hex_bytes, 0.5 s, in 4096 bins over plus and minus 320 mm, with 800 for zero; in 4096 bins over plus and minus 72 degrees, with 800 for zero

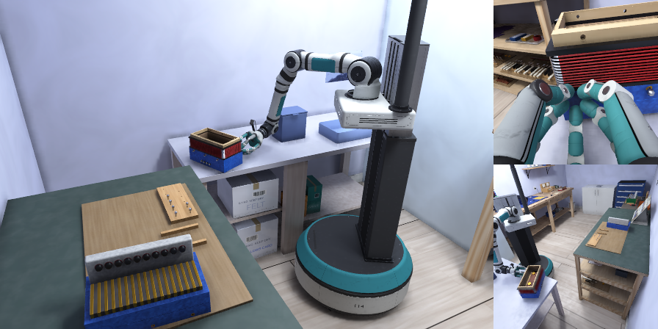R -32 776 1760, -64 21 -74, -26 84 47, 15, tips 0 -17 147, 16 -5 147, 8 12 145, -9 13 147, -16 -5 147. Base. Camera 1510, 0 44 90, 100 1 0

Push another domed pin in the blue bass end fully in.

7EE81C7D2800800800E3580080080080080080080E809807800800800800800800800801801
